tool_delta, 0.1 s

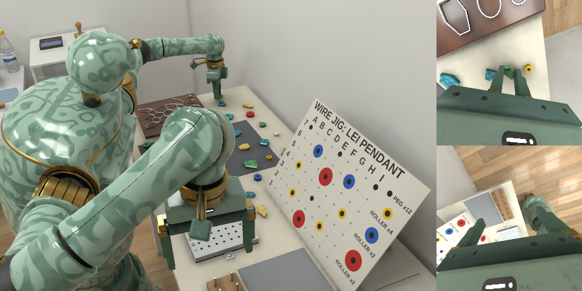R -40 498 445, 0 100 1, -97 1 -23, 110. L -45 786 1522, 2 100 1, 23 -1 97, 22. Base. Camera 812, -3 56 83, 100 5 0

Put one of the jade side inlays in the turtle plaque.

R500500500 L503496477500500507491 B500500500
